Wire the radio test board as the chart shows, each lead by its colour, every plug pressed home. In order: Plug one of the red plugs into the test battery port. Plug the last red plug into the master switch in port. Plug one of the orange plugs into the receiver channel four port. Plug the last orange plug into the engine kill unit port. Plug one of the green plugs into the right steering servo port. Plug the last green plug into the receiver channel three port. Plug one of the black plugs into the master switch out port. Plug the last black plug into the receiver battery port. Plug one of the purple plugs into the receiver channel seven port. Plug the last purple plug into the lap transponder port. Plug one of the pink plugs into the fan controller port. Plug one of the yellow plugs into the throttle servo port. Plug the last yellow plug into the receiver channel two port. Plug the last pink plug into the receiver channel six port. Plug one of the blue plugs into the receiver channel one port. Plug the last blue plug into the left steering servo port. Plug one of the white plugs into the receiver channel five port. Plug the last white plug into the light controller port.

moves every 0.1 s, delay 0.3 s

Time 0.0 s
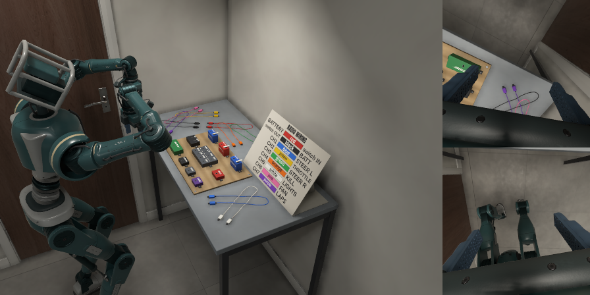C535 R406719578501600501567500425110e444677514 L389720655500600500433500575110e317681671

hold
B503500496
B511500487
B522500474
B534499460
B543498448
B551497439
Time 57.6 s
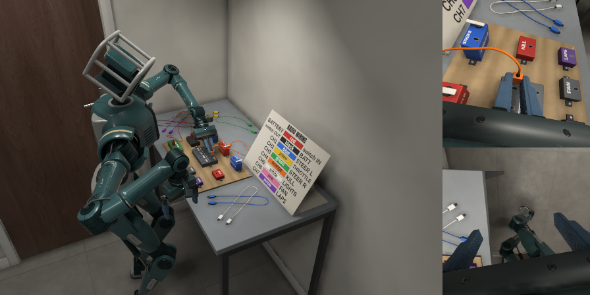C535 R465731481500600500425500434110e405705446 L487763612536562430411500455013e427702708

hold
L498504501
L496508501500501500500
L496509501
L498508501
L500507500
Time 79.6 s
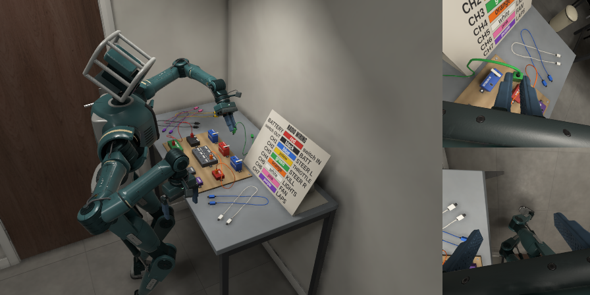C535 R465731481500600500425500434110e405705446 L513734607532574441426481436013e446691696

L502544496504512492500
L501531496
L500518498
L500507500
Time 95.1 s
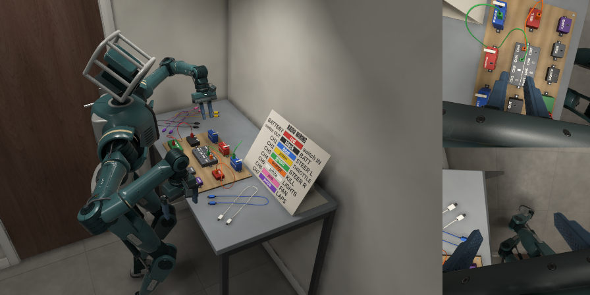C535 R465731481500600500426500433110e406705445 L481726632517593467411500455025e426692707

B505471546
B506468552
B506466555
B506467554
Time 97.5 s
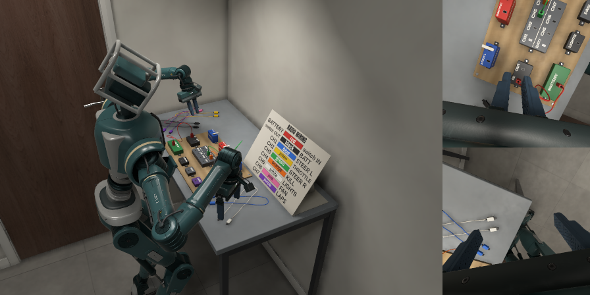C535 R507731484500600500453500412110e463705430 L463734659523597488416514448018e379697683

L488515554512515503500
L488516554512515503500
L488516553512515504500
L487515554512515504500e495500498
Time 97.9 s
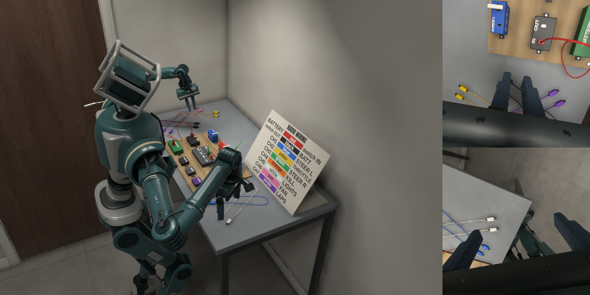C535 R507731484500600500453500412110e463705430 L457741683519598501406518470018e373699682

L488515554511515504500e497500498
L488515554511515505500
L488516554511515506500
L489517553511515506500
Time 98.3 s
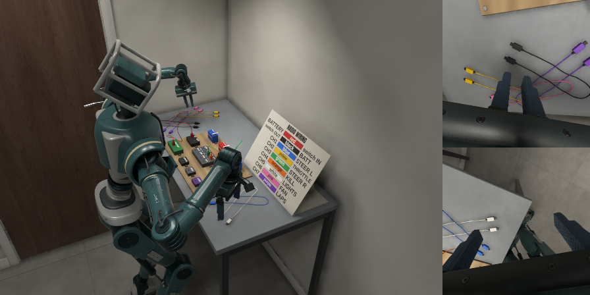C535 R507731484500600500453500412110e463705430 L451747706514598513401515495018e370699682

L490519548510514506500
L491520541508512505500
L494518528506508504500
L498514514504505502500
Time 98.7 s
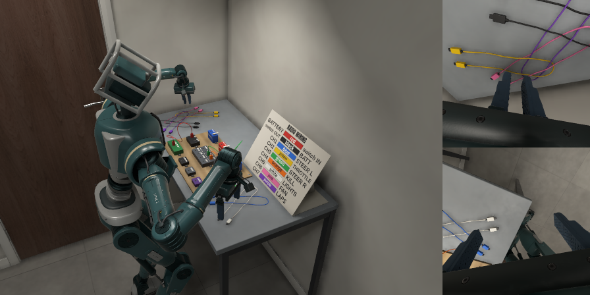C535 R507731484500600500453500412110e463705430 L446755728509596525402505517018e372701682

L501508504
hold
hold
L500500500
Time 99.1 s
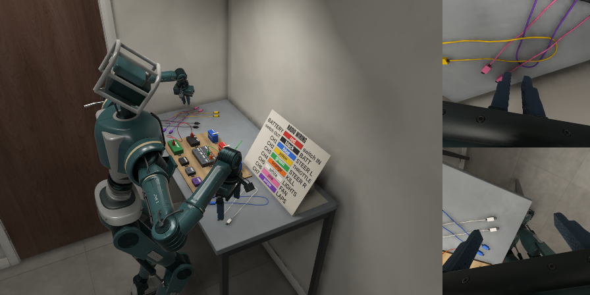C535 R507731484500600500453500412110e463705430 L444761736508595530403500526018e374702683

L500501499
L500509495
L500519491
L499528491499500500500
L500532493e503502501
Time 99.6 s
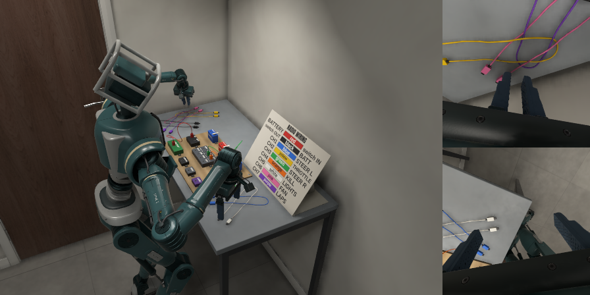C535 R507731484500600500453500412110e463705430 L444763735508595530403500526018e374703683

L501524497
L501512500
L500505500
L500502500
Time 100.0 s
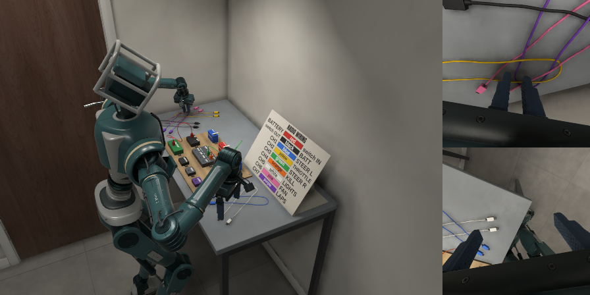C535 R507731484500600500453500412110e463705430 L444775732508595530403500526018e375704683

hold
hold
hold
L500501500
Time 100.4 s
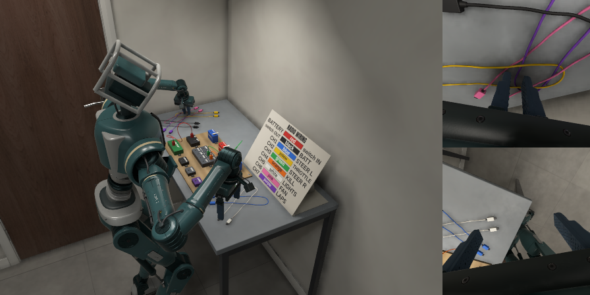C535 R507731484500600500453500412110e463705430 L444776732508595529403500526018e375704683

L500503501
L501504502
L501504501
L501504501
L500503501
L500502501
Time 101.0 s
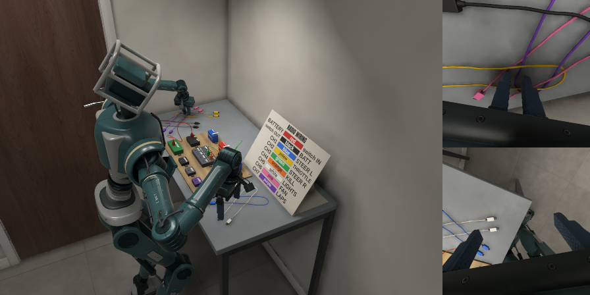C535 R507731484500600500453500412110e463705430 L444777733508595529403500526018e376705683

hold
hold
hold
L500500500500500500482
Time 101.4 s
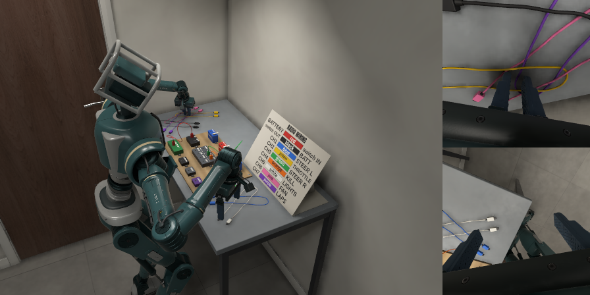C535 R507731484500600500453500412110e463705430 L444778733508595529403500526018e376705683

hold
hold
hold
hold
hold
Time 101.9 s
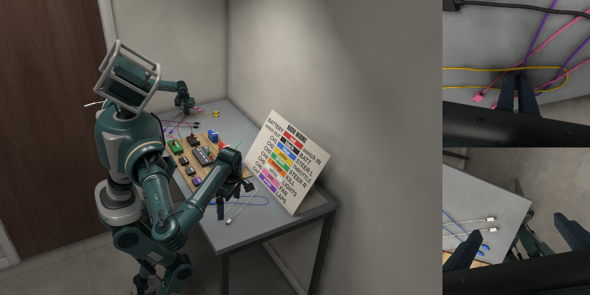C535 R507731484500600500453500412110e463705430 L444778733508595529403500526000e376705683

L499493499500500500518
L499483498
L499470502
L499463506501500500500
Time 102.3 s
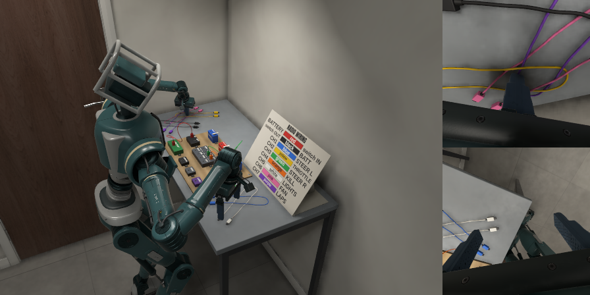C535 R507731484500600500453500412110e463705430 L444776733508595529403500526004e376705683

L500468508
L501479507
L501490504
hold
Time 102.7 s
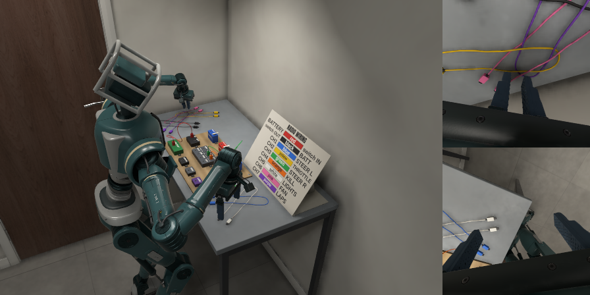C535 R507731484500600500453500412110e463705430 L444762735508595530403500526018e374702682

hold
hold
L500510498500499500500
L501520495500498500500
L501530495500497500500
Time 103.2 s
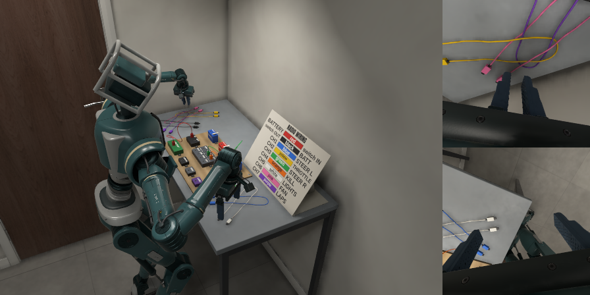C535 R507731484500600500453500412110e463705430 L444761736508595530403500526018e374702683

L502532497500497500500
L501525500
L501513501
L500505501
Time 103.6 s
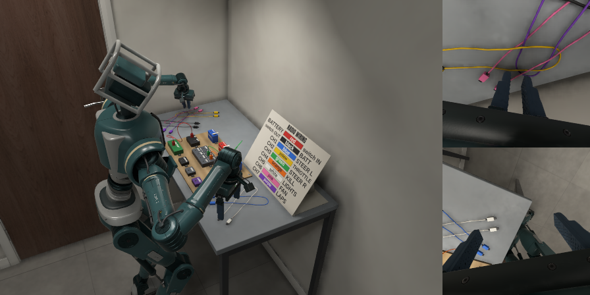C535 R507731484500600500453500412110e463705430 L444770734507595530403500523018e376704683

hold
L500500500
hold
hold
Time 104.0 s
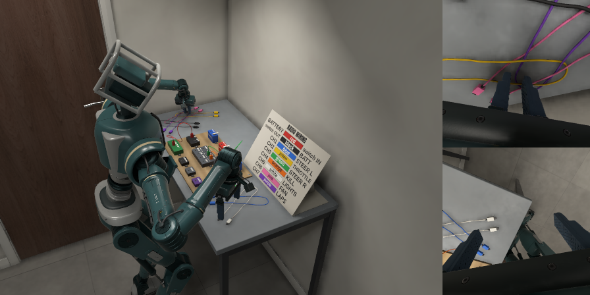C535 R507731484500600500453500412110e463705430 L444776735507595530402500522018e377705683

L500501501
L500503501
L500504500
L500504500
L500504501
L501504501
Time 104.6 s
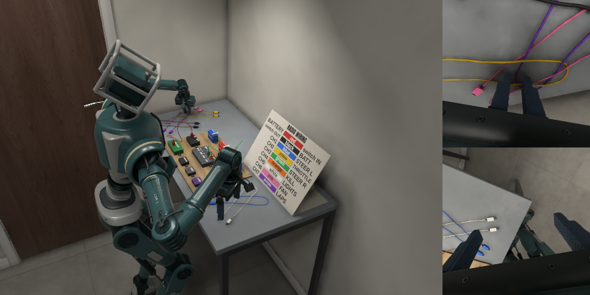C535 R507731484500600500453500412110e463705430 L444776735507595530402500522018e377705683

L501503500
L500502500
L500502500
L500503500
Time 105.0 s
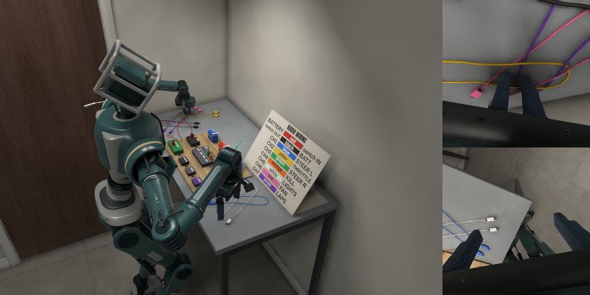C535 R507731484500600500453500412110e463705430 L445778735507595530402500522018e378706683

L500503500
hold
L500503500
L500504500
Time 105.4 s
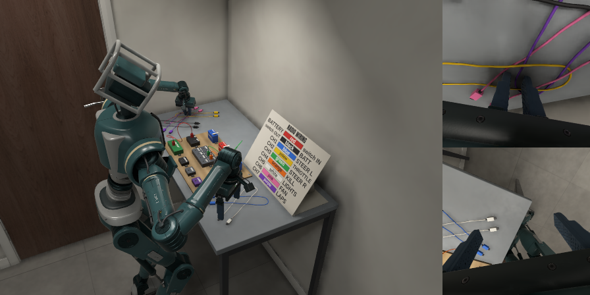C535 R507731484500600500453500412110e463705430 L445779735507595531402500522018e378706683

L500500500
hold
hold
hold
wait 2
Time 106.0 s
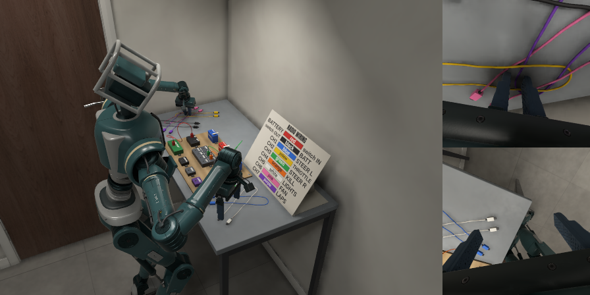C535 R507731484500600500453500412110e463705430 L445779735507595530402500522018e378706683

L500500500500500500482
hold
hold
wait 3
L499493499500500500518
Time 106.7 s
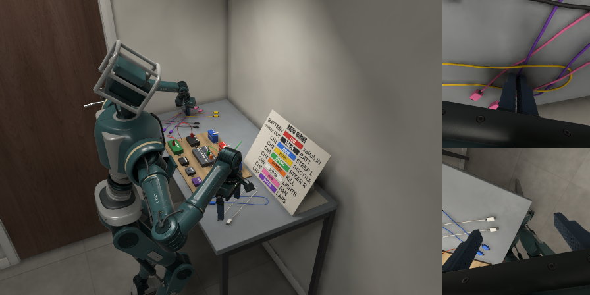C535 R507731484500600500453500412110e463705430 L445779735507595530402500522001e378706683

L499483498
L499469499
L498461501
L498466503499499500500
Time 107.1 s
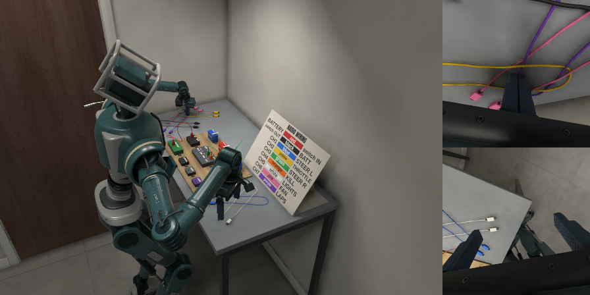C535 R507731484500600500453500412110e463705430 L444777735507595530402500522006e377705683

L499477504
L500489503
hold
hold
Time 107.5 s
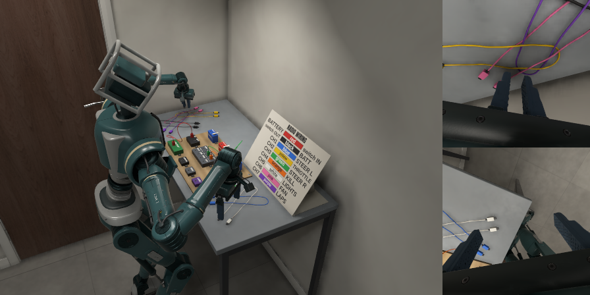C535 R507731484500600500453500412110e463705430 L444763735507595530402500521018e375702683

hold
L500511497
L501523494
L501534495
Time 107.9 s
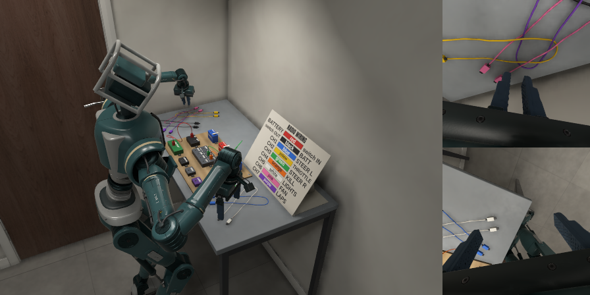C535 R507731484500600500453500412110e463705430 L444761736507595530402500521018e375702683

L502538498
L501529501
L501514502
L500505502
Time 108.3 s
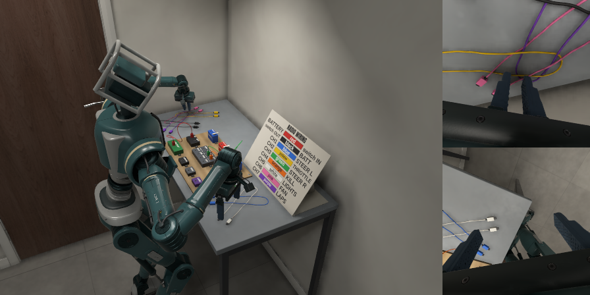C535 R507731484500600500453500412110e463705430 L444774734506595530402500521018e376705683

hold
L500500500
hold
hold
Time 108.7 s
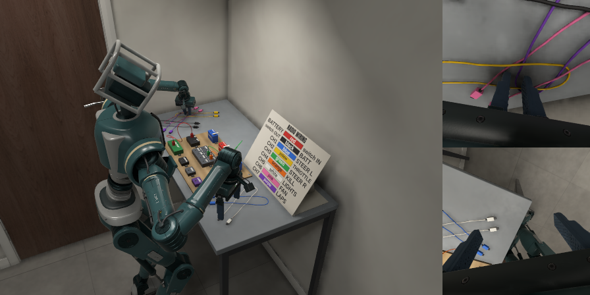C535 R507731484500600500453500412110e463705430 L444778735507595530402500521018e378706683

hold
L500501500
L500502500
L500502500
L500502500
L500502500
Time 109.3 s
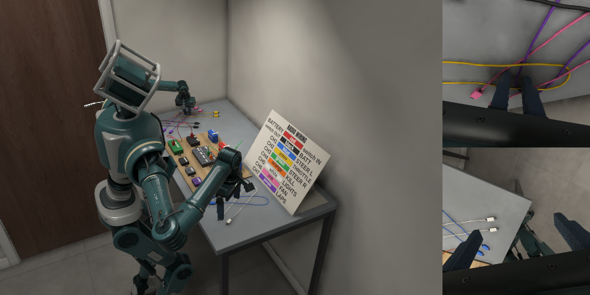C535 R507731484500600500453500412110e463705430 L444778735507595530402500521018e378706683

L500503500
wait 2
L500502500500500500495
hold
L499503500500500501496
hold
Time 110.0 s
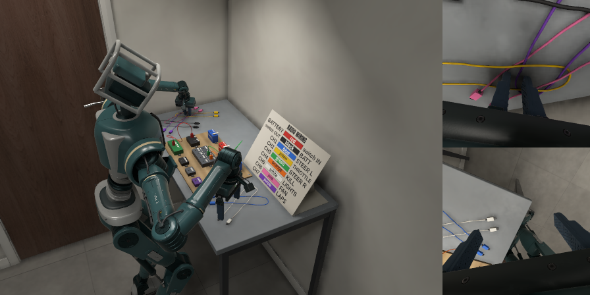C535 R507731484500600500453500412110e463705430 L445778735507595530402501521014e378706683

L498502500500500501497
hold
L498503501500500501497
hold
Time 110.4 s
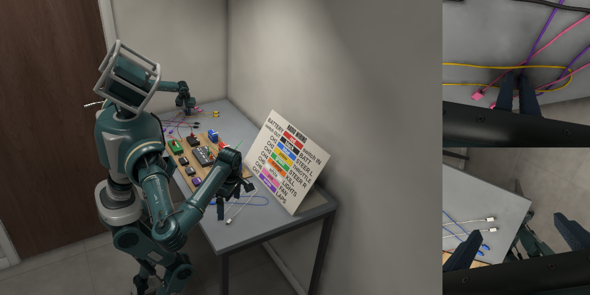C535 R507731484500600500453500412110e463705430 L445778734507595530402501521006e378706683

hold
hold
hold
hold
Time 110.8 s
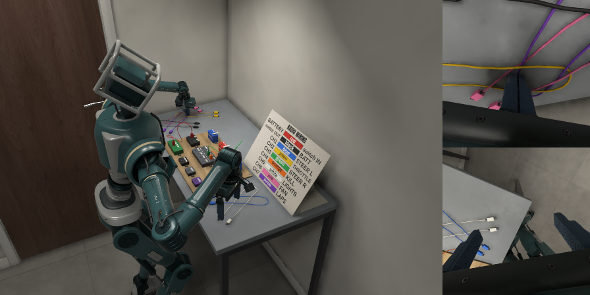C535 R507731484500600500453500412110e463705430 L445779735506595530402500521001e378707683

hold
L500501500
Le498506499
Le496511498
hold
Le498510498
hold
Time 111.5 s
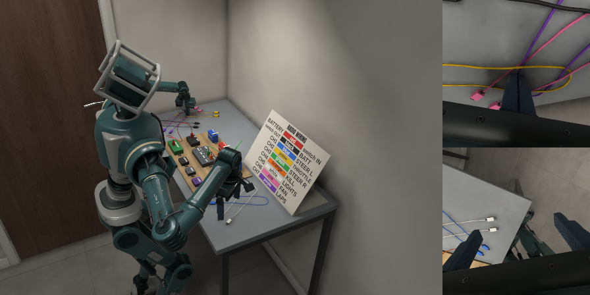C535 R507731484500600500453500412110e463705430 L445779735506595530402500521001e377709683

Le498510498
L501499501500500499500e498511498
L505494503501500498500
L514489506503500497500
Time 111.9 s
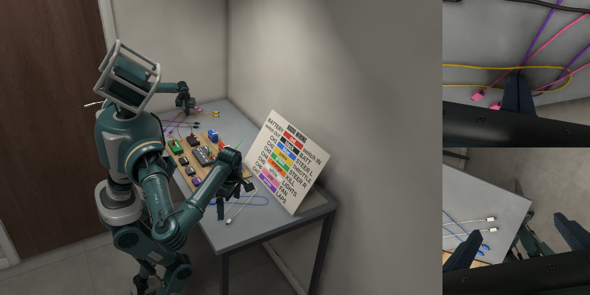C535 R507731484500600500453500412110e463705430 L445779735506595530402500521001e377712682

L530485511506500494500
L544486515509500492500
L554488518510500491500
L559491519511500490500
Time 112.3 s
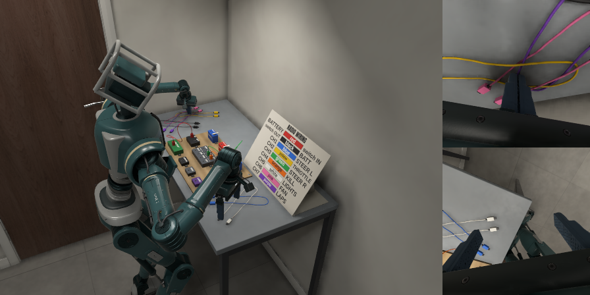C535 R507731484500600500453500412110e463705430 L451775737511593534402504522001e380715682

L560493520511500490500
L559494520511500490500
L560495520512500490500
L556495519511500490500
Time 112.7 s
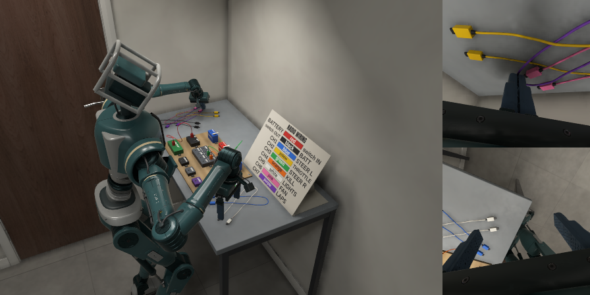C535 R507731484500600500453500412110e463705430 L474771746523585547404513523001e398719681

L544496515509500492500
L534497512507500494500
L523498508505500496500
L513498503503500497500e543487472
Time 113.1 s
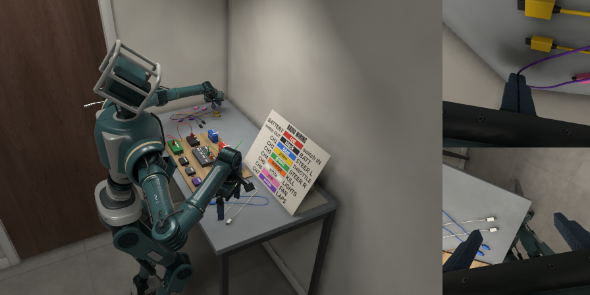C535 R507731484500600500453500412110e463705430 L498769754534573560406523525000e421720673

L505499501502500499500e528489479
Le512494489
hold
hold
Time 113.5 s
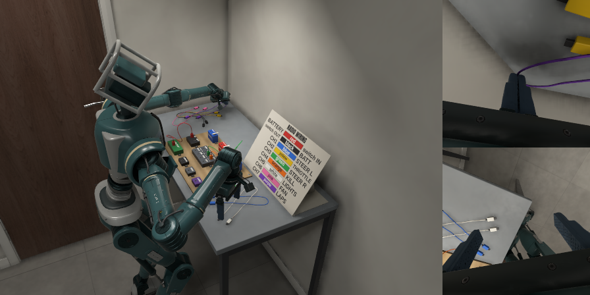C535 R507731484500600500453500412110e463705430 L503769755536569562407525526000e438715663

hold
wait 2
L500499501
L500497502500501499500
L499497503
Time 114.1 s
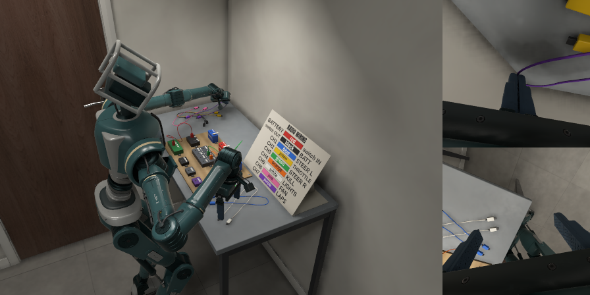C535 R507731484500600500453500412110e463705430 L503769755536569562407525526000e439715662

L500498502e491502506
L500498501e486505509
L498497502501501500500e483506513
L497493503501501499500e480505513
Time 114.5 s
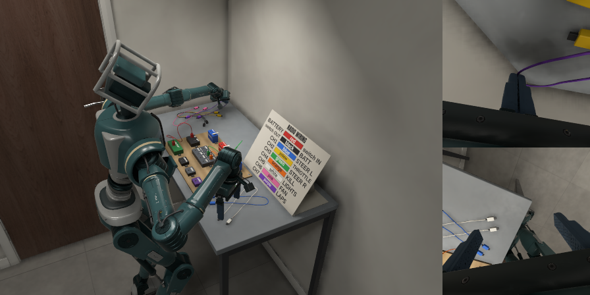C535 R507731484500600500453500412110e463705430 L503767756537569562407526527000e437715664

L496489503501501498500
L494486502500502499500
L491484501500502499500
L489481498501502498500
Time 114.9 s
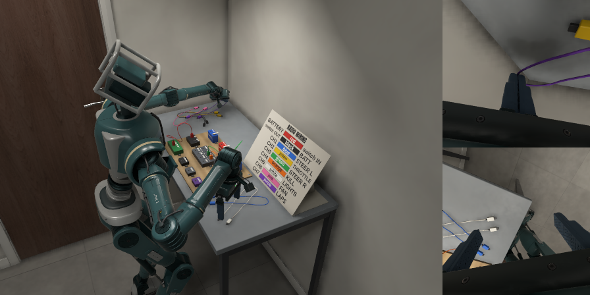C535 R507731484500600500453500412110e463705430 L502765757539568563408526529000e428718670

L487479496501503498500
L485477494e467501513
L484476492500503499500e467502510
L483475490501503498500
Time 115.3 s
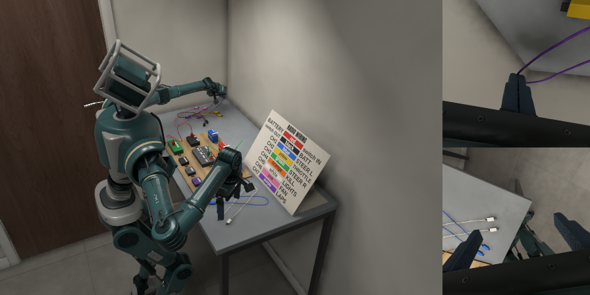C535 R507731484500600500453500412110e463705430 L498757756542566562409528532000e415717677

L481475487501503498500
L481476485500503499500
L482477483500503499500
L483480483500502499500
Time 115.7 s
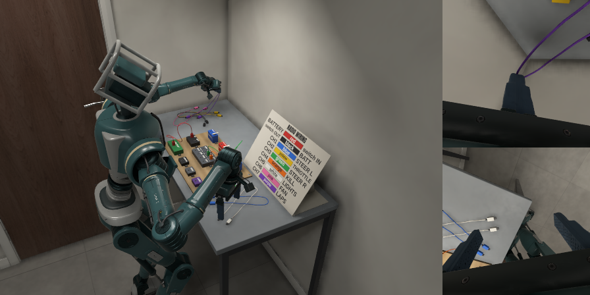C535 R507731484500600500453500412110e463705430 L490746752546564561411529536000e400717681

L484483483500502499500
L486485484500502499500e479497501
L488488485500502499500
L490491488
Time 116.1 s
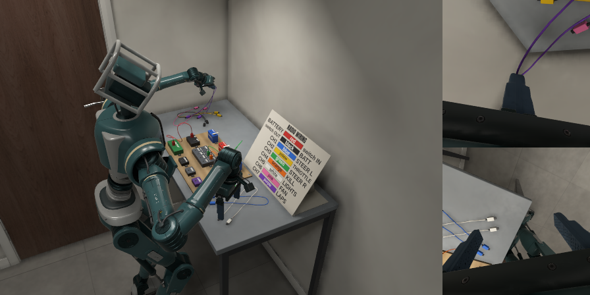C535 R507731484500600500453500412110e463705430 L483737744549563560413530539000e387714683

L493493492
L496496495500501500500
L498499498
hold
